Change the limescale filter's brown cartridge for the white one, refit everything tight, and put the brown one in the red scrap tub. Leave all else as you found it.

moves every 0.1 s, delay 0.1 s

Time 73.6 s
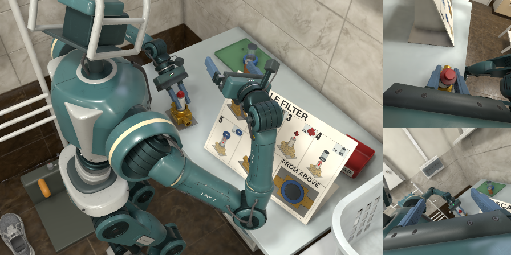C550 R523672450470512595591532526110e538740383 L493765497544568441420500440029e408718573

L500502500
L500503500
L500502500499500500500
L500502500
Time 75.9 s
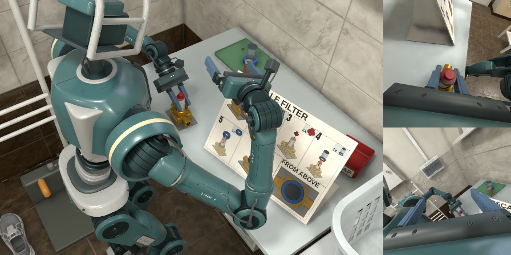C550 R523672450469512595591532526110e538740383 L493767497543567440420499441029e408719573

hold
hold
hold
hold
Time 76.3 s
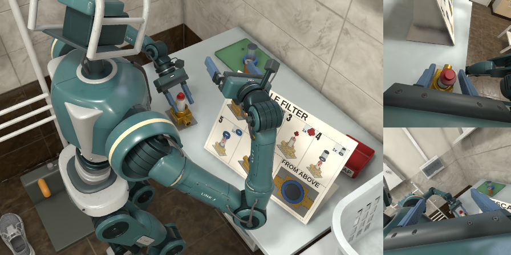C550 R523672450470512595591532526110e538740383 L493767497543567440420499441060e408719573

L499496502
L496489505501500499500
L493481509502500499500
L491474511
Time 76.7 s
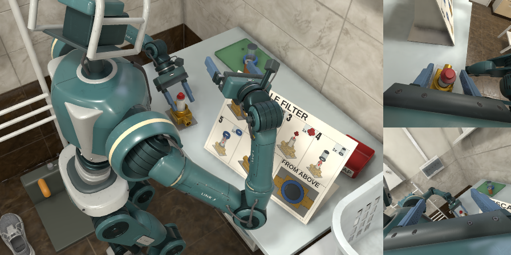C550 R523672450470512595591532526110e538740383 L493765498544567440420500440064e406717573

L491470512
L491471512
L496475516500498500500
L508481523500494500500
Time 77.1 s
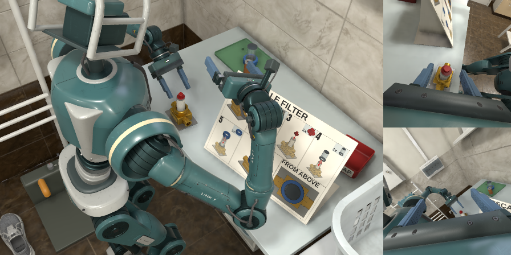C550 R523672450469512595591532526110e538740383 L489753503544568441420501440064e399710573

L520487532500489500500
L530492539499485500500
L535496542499483500500
L537498543500483500500
